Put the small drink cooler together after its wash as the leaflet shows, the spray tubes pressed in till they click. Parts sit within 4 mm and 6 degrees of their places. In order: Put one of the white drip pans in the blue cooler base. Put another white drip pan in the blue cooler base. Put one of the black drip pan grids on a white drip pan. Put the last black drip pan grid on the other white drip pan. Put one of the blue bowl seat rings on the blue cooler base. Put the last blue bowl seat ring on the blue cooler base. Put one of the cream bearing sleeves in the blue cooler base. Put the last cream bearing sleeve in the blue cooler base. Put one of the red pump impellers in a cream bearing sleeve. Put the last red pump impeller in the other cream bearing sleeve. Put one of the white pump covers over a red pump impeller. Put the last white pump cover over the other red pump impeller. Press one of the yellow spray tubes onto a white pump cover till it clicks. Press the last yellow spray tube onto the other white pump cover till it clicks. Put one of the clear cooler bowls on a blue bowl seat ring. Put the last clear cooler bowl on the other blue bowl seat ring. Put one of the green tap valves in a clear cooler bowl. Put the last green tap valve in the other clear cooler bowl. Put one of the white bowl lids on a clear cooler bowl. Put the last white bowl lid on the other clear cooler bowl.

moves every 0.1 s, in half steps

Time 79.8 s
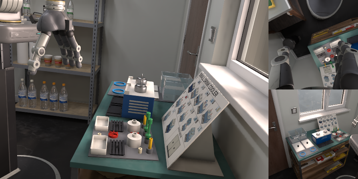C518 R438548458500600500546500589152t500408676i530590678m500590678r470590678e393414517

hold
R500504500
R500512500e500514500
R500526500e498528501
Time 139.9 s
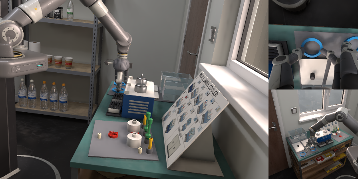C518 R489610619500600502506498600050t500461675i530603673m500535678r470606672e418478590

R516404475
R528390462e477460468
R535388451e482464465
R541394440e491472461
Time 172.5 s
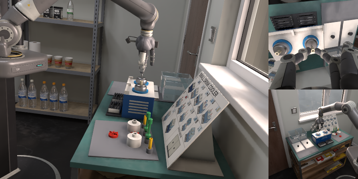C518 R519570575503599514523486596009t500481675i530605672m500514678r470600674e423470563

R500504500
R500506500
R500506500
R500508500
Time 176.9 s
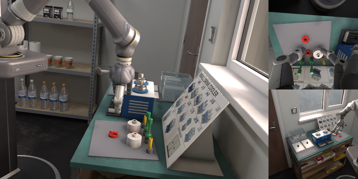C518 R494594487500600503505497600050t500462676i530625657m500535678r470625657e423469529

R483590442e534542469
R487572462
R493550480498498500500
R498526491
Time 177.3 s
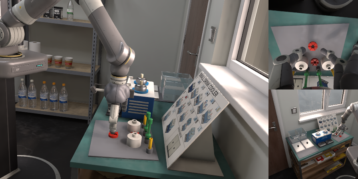C518 R491609479499600502503498600050t500462676i530625657m500535678r470625657e429477523

R500510498
R500502500
hold
R500500500
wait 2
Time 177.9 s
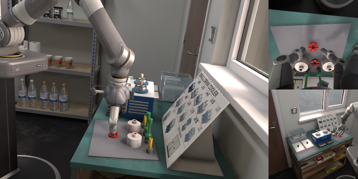C518 R491609479500600502503498600050t500462676i530625657m500535678r470625657e430478523

R501512502
R501524502
R500530500
R500526500
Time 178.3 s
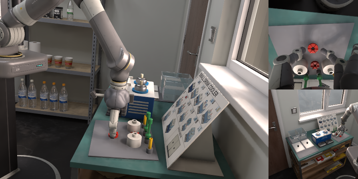C518 R492614479499600502503498600050t500462676i530625657m500535678r470625657e432480522

R500514500
hold
hold
Rt500503501m500495500
Rt500511501m500489500
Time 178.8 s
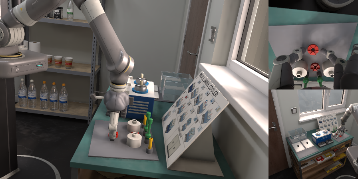C518 R492615479500600502503498600048t500463676i530625657m500535678r470625657e432481522

Rt500503500i500498502m500495499r500498502
Rt500505499i500493506m500493498r500494505
Rt500505498m500493498r500493506
Rt500506499i500493506m500494499r500493506
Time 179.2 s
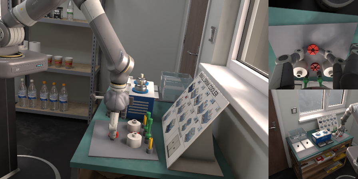C518 R492615479500600502503498600036t500468676i530619662m500527677r470620661e432481522

Ri500493505r500492506
Rr500495504
hold
Rt500504499i500495503r500498502
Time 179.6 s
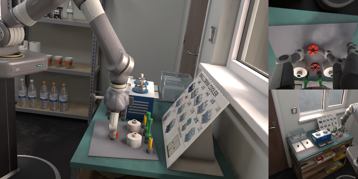C518 R492615479500600502503498600035t500469676i530612667m500527678r470614666e432481522

Ri500494504r500499500
R500496502
R501470504
R504438509
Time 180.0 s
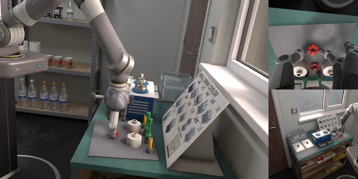C518 R492613480500600502503498600035t500469676i530607670m500528678r470608670e431479523

R510412527500502500500e472456532
R516398545e469454544
R519394558e466454547
R519400564e464460545
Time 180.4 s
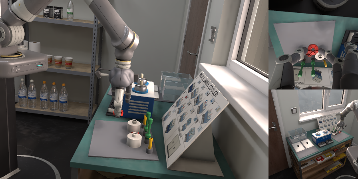C518 R495591488500600502504498600035t500469676i530606671m500528678r470607671e424469531

R522416579e471468544
R524432596e476474546
R528444606e482482547
R531450609500502500500
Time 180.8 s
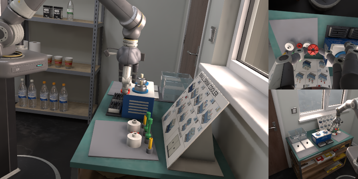C518 R500575509500600501504499600035t500469676i530606671m500528678r470607671e418463541

R537460608
R541468609
R551478603
R556488592502502500500
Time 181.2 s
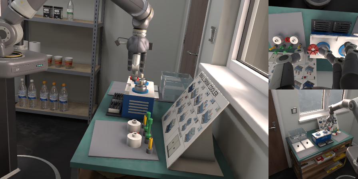C518 R508568530500600501505499600035t500469676i530606671m500528678r470607671e419464550

R546508565e532530528
R530520536
R515516516
R507508504
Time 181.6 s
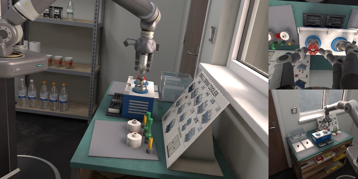C518 R517570543500600502506498600035t500469676i530606671m500528678r470607671e424469554

hold
hold
hold
hold
hold
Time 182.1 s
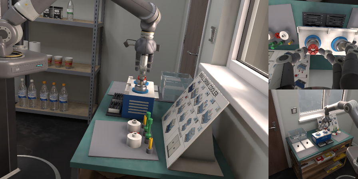C518 R517571543500600502506498600035t500469676i530606671m500528678r470607671e424469554

hold
hold
R498502500
R498506500502500500500
R500506500
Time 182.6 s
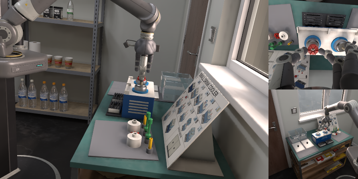C518 R517571543500600503506497600035t500469676i530606671m500528678r470607671e425469554

R500506498
R500506498
R500506500
R500506500
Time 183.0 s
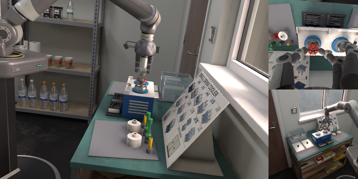C518 R517573543500600503506497600035t500469676i530606671m500528678r470607671e425470554

R500506500
R500504500
hold
hold
R500508498
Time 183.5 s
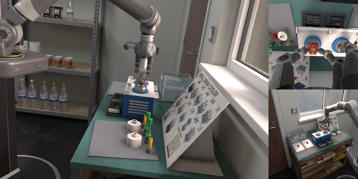C518 R517574543500600503506497600035t500469676i530606671m500528678r470607671e425470554

R500514498
R498514500
R498510500
R500506500
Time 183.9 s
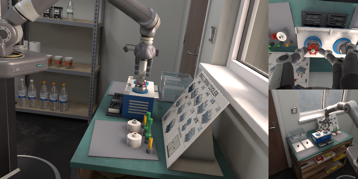C518 R517577542500600503506497600035t500469676i530606671m500528678r470607671e426471554

Rt500503499i500499500m500495499r500505496
Rt500501500m500498500r500502499
Rt500499500i500501500m500501500r500501500
Rt500498500i500501500m500502500
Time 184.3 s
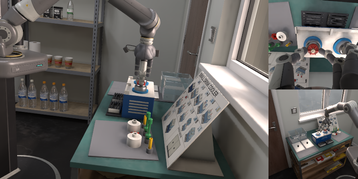C518 R517577543500600503506497600036t500469676i530605671m500528678r470607671e426471554

Rt500496500m500503500
Rt500495500m500504500r500499501
Ri500509494m500504500r500509494
Ri500513491m500503500r500512491
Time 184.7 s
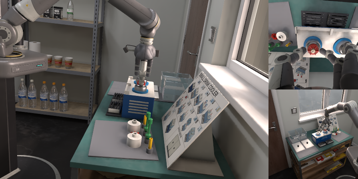C518 R517577543500600503506497600045t500464676i530608670m500532678r470609670e426471554

Ri500512491m500502500r500508494
Ri500509493r500505496
Rr500505496
Ri500505496r500505496
